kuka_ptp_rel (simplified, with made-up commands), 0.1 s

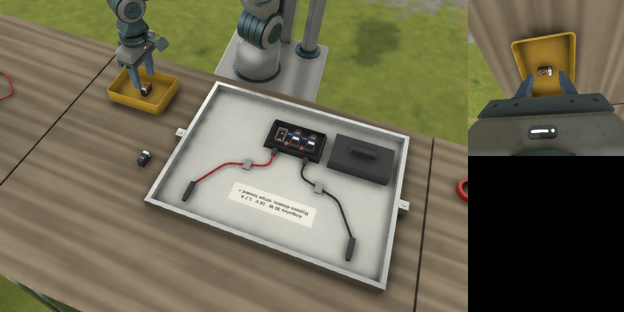R joints 24 7 -15 116 3 58 -122, 377 -242 56, 0 1 -100, 99 -13 0, 52. Torso joints 370. Camera 1059 218 782, -56 -16 -81, -30 95 2

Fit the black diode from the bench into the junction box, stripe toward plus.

PTP_REL {A1 -1.25, A2 1.28, A3 0.93, A4 -2.44, A5 0.20, A6 1.16, A7 2.15}
GRIP(61.7)
